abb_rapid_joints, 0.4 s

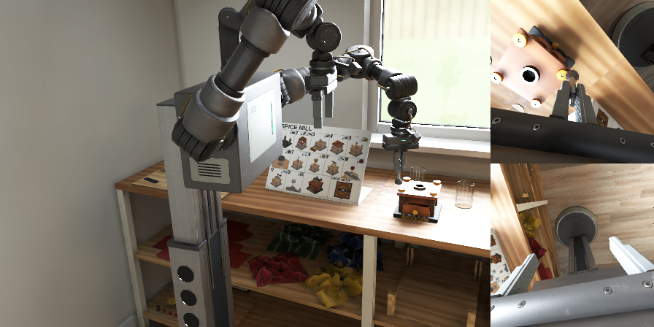R joints 141 7 -89 119 -66 47 -147, 317 -21 467, 0 0 -100, 0 -100 0, 110. L joints 109 53 -119 108 -73 6 -102, 483 394 194, 0 0 -100, -91 -41 0, 10. Torso joints 830. Base. Camera 595 -1172 755, -39 86 -33, 92 39 -6
T_ROB_R: MoveAbsJ [141.2,7.4,-89.0,119.2,-65.8,46.8,-147.2], vmax, fine, tool0;
T_ROB_R: g_MoveTo 110.0;
T_ROB_L: MoveAbsJ [109.0,52.9,-119.2,108.3,-73.1,6.5,-102.1], vmax, fine, tool0;
T_ROB_L: g_MoveTo 10.3;
Set_torso [829.8];
Set_base [0.0,0.0,0.0];

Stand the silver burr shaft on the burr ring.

T_ROB_R: MoveAbsJ [141.3,7.6,-88.8,119.5,-65.8,46.9,-146.9], vmax, fine, tool0;
T_ROB_L: MoveAbsJ [106.3,48.8,-122.1,85.3,-71.1,11.9,-126.6], vmax, fine, tool0;
T_ROB_L: g_MoveTo 0.1;
